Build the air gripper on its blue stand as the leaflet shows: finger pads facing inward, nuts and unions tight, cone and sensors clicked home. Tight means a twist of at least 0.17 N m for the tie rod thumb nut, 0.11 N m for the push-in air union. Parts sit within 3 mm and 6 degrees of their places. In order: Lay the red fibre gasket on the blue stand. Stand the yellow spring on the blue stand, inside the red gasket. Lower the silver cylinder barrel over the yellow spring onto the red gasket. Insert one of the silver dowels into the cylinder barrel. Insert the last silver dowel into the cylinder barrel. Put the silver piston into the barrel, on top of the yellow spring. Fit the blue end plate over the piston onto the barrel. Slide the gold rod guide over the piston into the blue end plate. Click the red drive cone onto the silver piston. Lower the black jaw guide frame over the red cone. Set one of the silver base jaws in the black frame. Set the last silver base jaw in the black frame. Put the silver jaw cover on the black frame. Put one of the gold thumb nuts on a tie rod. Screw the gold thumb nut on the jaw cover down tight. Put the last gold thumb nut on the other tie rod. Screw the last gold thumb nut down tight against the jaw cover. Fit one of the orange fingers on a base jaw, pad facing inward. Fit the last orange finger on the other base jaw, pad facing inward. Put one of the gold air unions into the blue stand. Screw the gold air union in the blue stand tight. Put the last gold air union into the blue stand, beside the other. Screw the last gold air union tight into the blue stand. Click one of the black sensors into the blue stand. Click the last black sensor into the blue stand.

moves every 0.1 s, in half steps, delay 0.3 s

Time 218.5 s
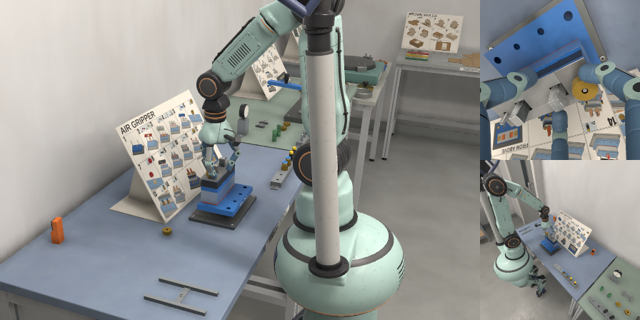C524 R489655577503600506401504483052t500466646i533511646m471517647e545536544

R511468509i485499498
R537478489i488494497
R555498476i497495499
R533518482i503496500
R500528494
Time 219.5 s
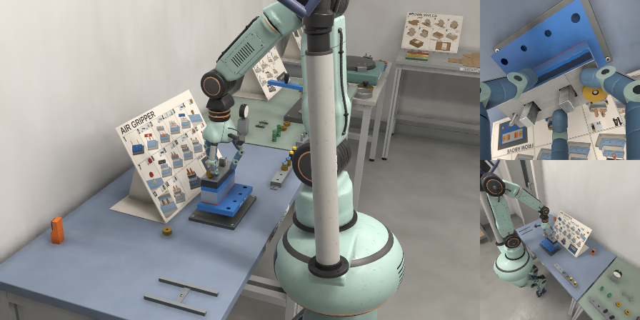C524 R492655578503600506401504484050t500466646i529512646m471517647e547535543

R482496529i492510501
R494480524i486506500
R511468511i485500498
R537478489i489496498
R555498476i498495499
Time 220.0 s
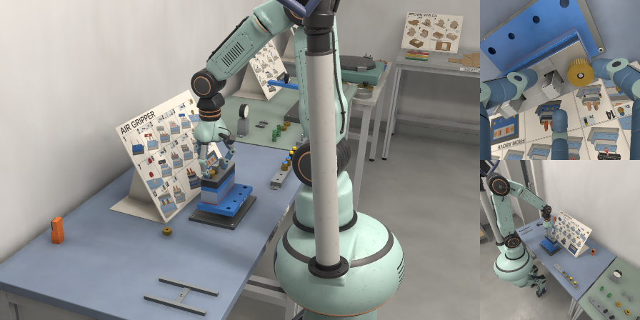C524 R486654581503600506401504483059t500466646i540521648m471517647e542536545

R533518482i503496500
R500530494
R478524495
R471508492
R472500498i500504501
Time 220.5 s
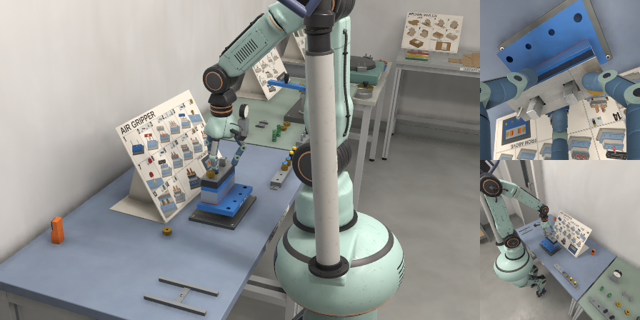C524 R494652579502600507401503484051t500466646i527518646m471517647e550535541

R471500510i500505501
R473500522i498506501
R482496529i493507500
R496480524i487505499
R505468514i483500498
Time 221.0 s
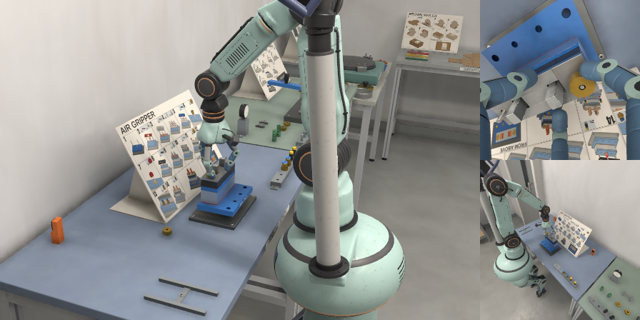C524 R488655578503600506401504483055t500466646i537511647m471517647e544536544

R506474506i484496497
Ri491496498
R500498500i500498500
Ri504498501
R506500498i505499501
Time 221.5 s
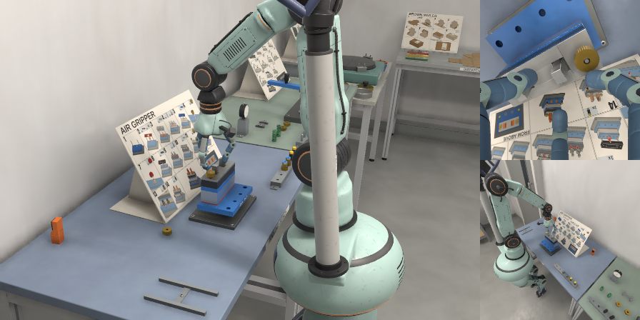C524 R486650582502600506401503484052t500466646i527520646m471517647e545536544

R531502486
R553508476i502500500
R533520484
R498530494
R476522496
